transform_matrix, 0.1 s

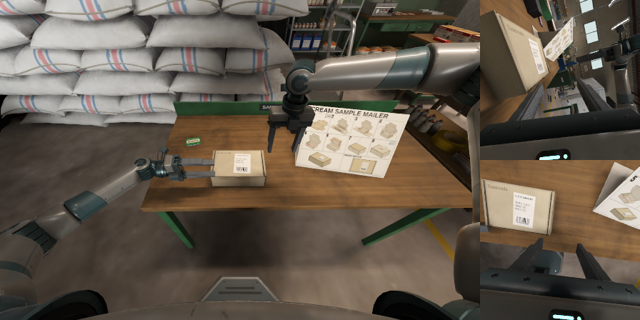R 576 -156 233, 0 1 -100, 1 -100 -1, 80. L 546 114 149, 7 -99 -8, -13 -9 99, 80. Base. Head 0 49. Camera 134 1 676, 66 0 -75, 0 -100 0
right matrix: 1.000 0.011 0.001 0.576 0.011 -1.000 0.005 -0.156 0.001 -0.005 -1.000 0.233; gripper: 0.080
left matrix: 0.989 -0.127 0.074 0.546 0.063 -0.090 -0.994 0.114 0.133 0.988 -0.081 0.149; gripper: 0.080
base: 0.000 0.000 0.000
head: 0.001 0.852

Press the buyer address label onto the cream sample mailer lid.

right matrix: 1.000 0.010 -0.004 0.574 0.010 -1.000 -0.001 -0.173 -0.004 0.001 -1.000 0.243
left matrix: 0.989 -0.128 0.075 0.546 0.064 -0.090 -0.994 0.113 0.134 0.988 -0.081 0.150
head: -0.001 0.850
